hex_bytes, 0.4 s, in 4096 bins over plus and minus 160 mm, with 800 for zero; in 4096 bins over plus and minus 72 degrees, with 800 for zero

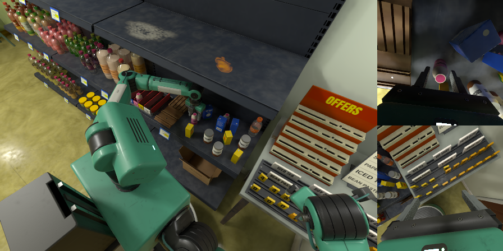R 340 544 108, 35 91 23, 54 0 -84, 110. L 50 853 699, 0 100 0, 81 0 -59, 52. Base. Camera 916, 1 81 59, 100 -2 0

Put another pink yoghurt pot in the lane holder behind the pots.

8008008008008008000007FB7FE8058047FE800B2F800800800
